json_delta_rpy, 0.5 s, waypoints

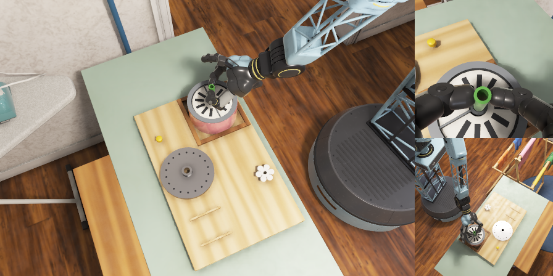R 700 -384 162, 54 -48 -69, -63 -77 5, 11, tips 0 -20 157, 30 95 177, 0 14 159, -30 94 176. Camera 990 136 1076, -20 -38 -90, -85 52 -3

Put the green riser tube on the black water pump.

{"arm": {"position": {"x": 0.5, "y": -0.4, "z": -27.8}, "grip": 0.00, "thumb": {"thumb_x": 0.0, "thumb_y": 5.9, "thumb_z": -3.1}, "index": {"index_x": 0.0, "index_y": -0.4, "index_z": 0.2}, "middle": {"middle_x": 0.0, "middle_y": -11.8, "middle_z": -6.8}, "ring": {"ring_x": 0.0, "ring_y": 1.1, "ring_z": -0.1}}}
